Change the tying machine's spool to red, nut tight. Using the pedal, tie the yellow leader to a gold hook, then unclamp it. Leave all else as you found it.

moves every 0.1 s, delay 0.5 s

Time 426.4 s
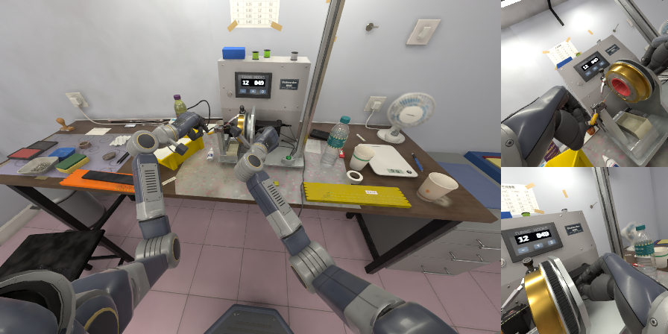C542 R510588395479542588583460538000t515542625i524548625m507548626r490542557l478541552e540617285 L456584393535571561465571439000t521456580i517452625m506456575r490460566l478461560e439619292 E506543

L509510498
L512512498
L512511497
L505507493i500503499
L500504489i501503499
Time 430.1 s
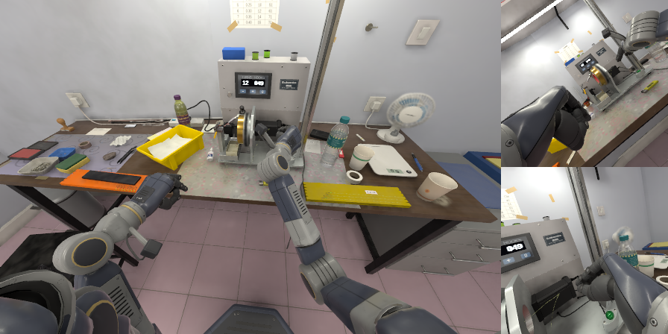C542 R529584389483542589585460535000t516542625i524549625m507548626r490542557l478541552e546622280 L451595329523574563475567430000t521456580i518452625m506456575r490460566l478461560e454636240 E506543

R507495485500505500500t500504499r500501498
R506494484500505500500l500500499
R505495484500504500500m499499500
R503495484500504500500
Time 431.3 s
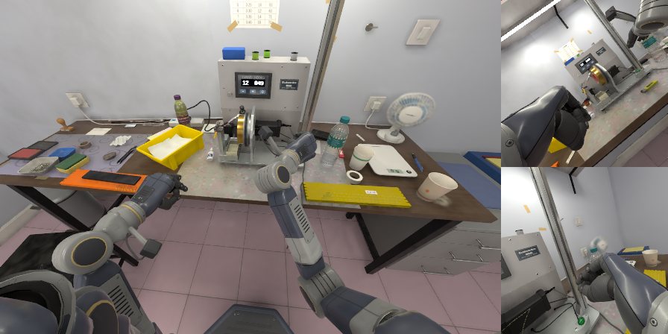C542 R539579371503542591590460516000t515543624i524551625m505550625r490541561l478540555e545625275 L451595329523574563475567430000t521456580i518452625m506456575r490460566l478461560e454636240 E506543

R501494486500503500500
R500496491
R500498496
hold
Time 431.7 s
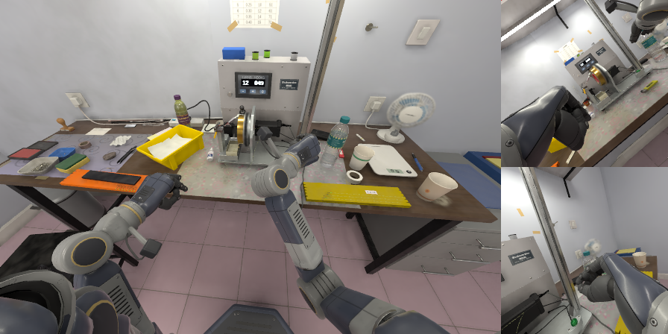C542 R539576364507542591591460511000t515543624i524551625m505550625r490541561l478540555e545625275 L451595329523574563475567430000t521456580i518452625m506456575r490460566l478461560e454636240 E506543

hold
hold
Rm501498499
hold
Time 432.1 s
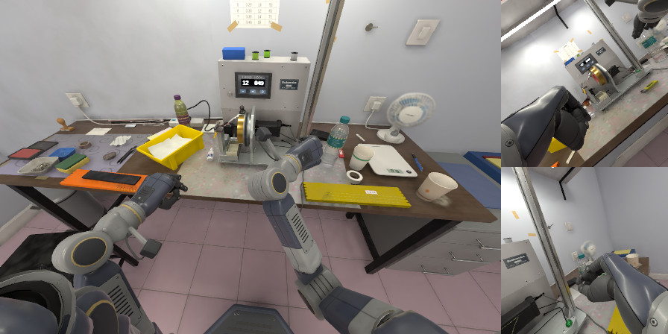C542 R540574360511542590591460508000t515543624i524551625m505550625r490541561l478540555e544625274 L451595329523574563475567430000t521456580i518452625m506456575r490460566l478461560e454636240 E506543

hold
hold
Re496500498
Rm499499499e487501493
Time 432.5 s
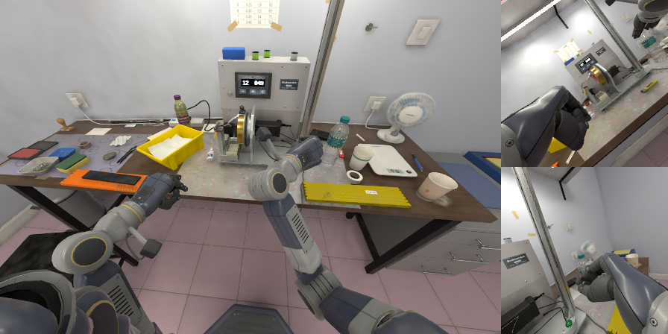C542 R540574360511542590591460508000t515543624i524551625m505550625r490541561l478540555e543625274 L451595329523574563475567430000t521456580i518452625m506456575r490460566l478461560e454636240 E506543

Re480502488
Re478501487
Rt501503499e478500487
Re478499487
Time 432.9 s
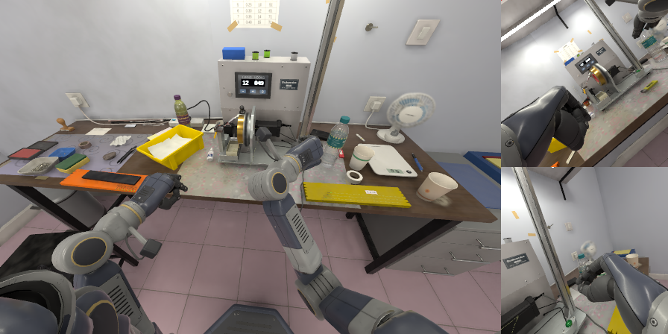C542 R540574360511542590591460508000t515543624i524551625m506550625r490541561l478540555e544625274 L451595329523574563475567430000t521456580i518452625m506456575r490460566l478461560e454636240 E506543

Re477498487
Re477496487
R500499499e477495487
Re477493487
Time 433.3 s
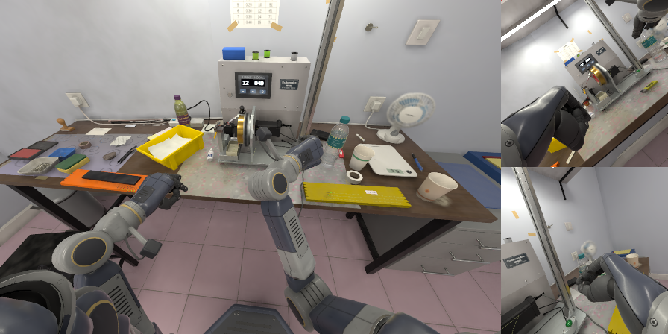C542 R540574360511542590591460508000t515543624i524551625m505550625r490541561l478540555e536626270 L451595329523574563475567430000t521456580i518452625m506456575r490460566l478461560e454636240 E506543

Re476492487
Re476491486
Re475489486
R501499499e474486486
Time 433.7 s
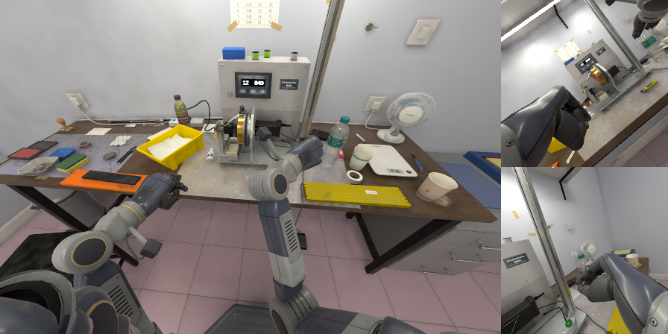C542 R540574360510542590591460508000t515543624i524551625m505550625r490541561l478540555e526625264 L451595329523574563475567430000t521456580i518452625m506456575r490460566l478461560e454636240 E506543

Ri499498500e474484486
Rm500498500e474482486
Re474479486
Rt500503499e475477487
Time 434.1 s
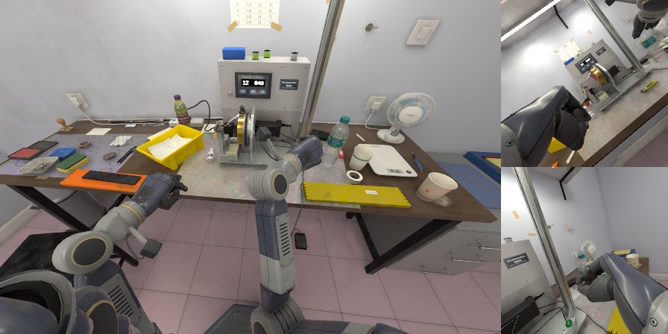C542 R540574360510542590591460508000t515543624i524551625m505550625r490541561l478540555e516622258 L451595329523574563475567430000t521456580i518452625m506456575r490460566l478461560e454636240 E506543

Rt500502499i500498499e476475488
Ri500499499r500500501e476472489
Ri500499499l501500501e478470490
Rt501504498l501500500e481470491
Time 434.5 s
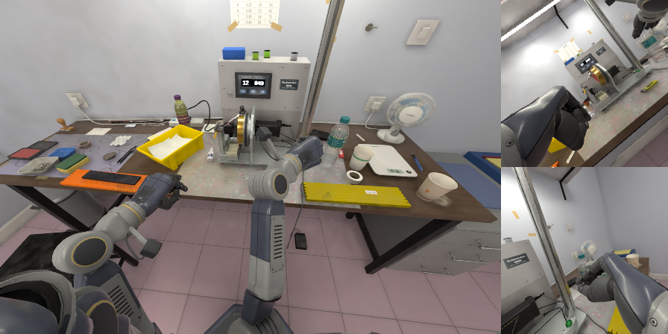C542 R540574360510542590591460508000t515543624i524551626m505550625r490541561l478540555e505615251 L451595329523574563475567430000t521456580i518452625m506456575r490460566l478461560e454636240 E506543

Rr500500499e483470492
Rr500500499l500500499e485470494
Rt500503499i499498499m501499499e488472496
Re490473497
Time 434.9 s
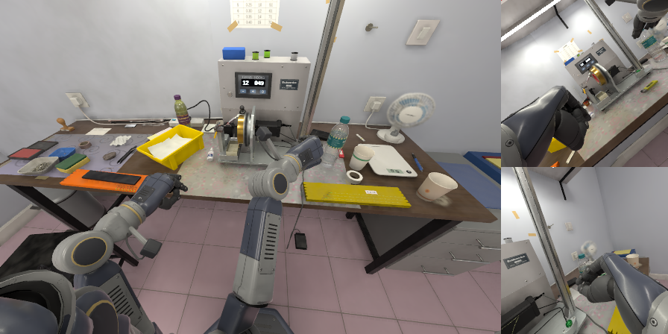C542 R540574360510542590591460508000t515542624i524551625m505550625r490541561l478540555e494603245 L451595329523574563475567430000t521456580i518452625m506456575r490460566l478461560e454636240 E506543

Re491474496
R499500501500498498500t500503499i499499500m500499499e494479499
R495500507500493494500t500497500i500504501m500504500r500500502l500500502e498490503
R493501512500489490500t500489500i501511501m500511500l500500503
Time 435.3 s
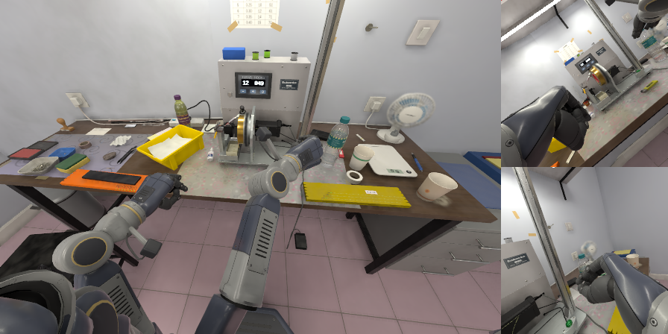C542 R540574360511542590591460508000t516543623i524551625m506550625r490541561l479540555e486590242 L451595329523574563475567430000t521456580i518452625m506456575r490460566l478461560e454636240 E506543

R493501513500487489500t500486501i501512501m500514501r500501503
R492501513500487489500i500509500r500500502l500500502
R492500513500487489500m500505500r500500502
R492501513499487489500
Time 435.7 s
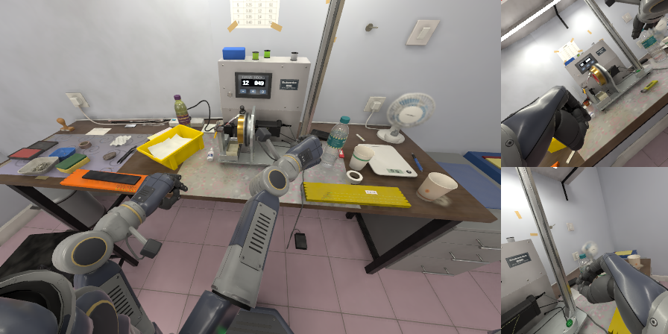C542 R539574361509542590590457511000t516542623i524551625m507550625r490541561l479540555e482579240 L451595329523574563475567430000t521456580i518452625m506456575r490460566l478461560e454636240 E506543

R493501513499487489500r500499501l501499501
R492500513500486489500r500499501
R492500514500486489500t499501500
R492501514500487489500
